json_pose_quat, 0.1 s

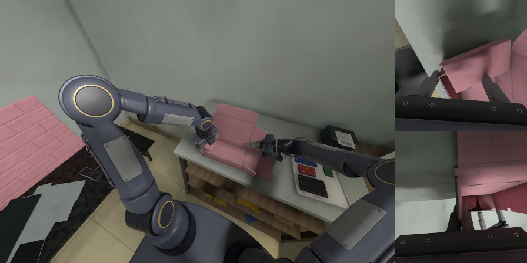R 533 -25 51, -2 91 -42, -100 -3 -1, 2. L 421 158 73, 21 -9 -97, 90 -37 23, 84. Base. Camera 44 34 619, 60 29 -75, 43 -90 0
{"right": {"position": [0.533, -0.025, 0.051], "rotation": [0.377, -0.607, 0.585, 0.384], "gripper": 0.002}, "left": {"position": [0.421, 0.158, 0.073], "rotation": [0.098, 0.826, 0.551, 0.064], "gripper": 0.084}, "base": [0.000, 0.000, 0.000]}

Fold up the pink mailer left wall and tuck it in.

{"right": {"rotation": [0.377, -0.609, 0.583, 0.383], "gripper": 0.000}, "left": {"position": [0.427, 0.159, 0.073], "rotation": [0.097, 0.833, 0.542, 0.063], "gripper": 0.081}}
